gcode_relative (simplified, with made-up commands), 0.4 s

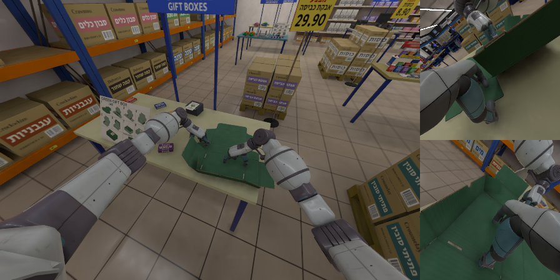R 680 -67 800, 2 0 -100, 5 100 1, 71, tips 20 -5 152, 19 118 154, 9 54 92. L 818 171 782, 0 -10 -99, 11 99 -10, 25, tips 24 -26 134, 25 -89 135, 9 -54 93. Base. Head 8 45. Camera 161 11 1498, 70 10 -71, 14 -99 0

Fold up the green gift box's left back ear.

T1 G91 G1 X0.0 Y0.0 Z0.0 A0.0 B0.0 C0.0 S55.9
T2 G91 G1 X-0.2 Y-5.2 Z7.4 A0.0 B0.0 C0.0 S12.6
